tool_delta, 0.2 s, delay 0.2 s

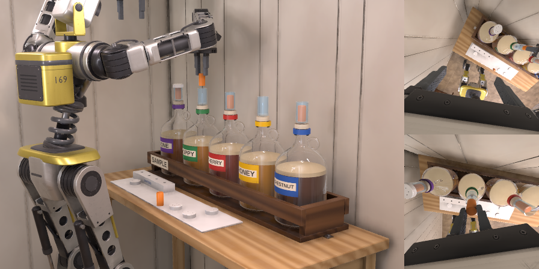R -3 137 2058, 0 100 0, 83 0 -56, 24. L -280 -82 2163, -1 100 0, 77 0 -64, 110. Base. Camera 589, 0 18 98, 100 1 0

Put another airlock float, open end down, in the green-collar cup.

R500500528500500500491 L500500500 B500500500
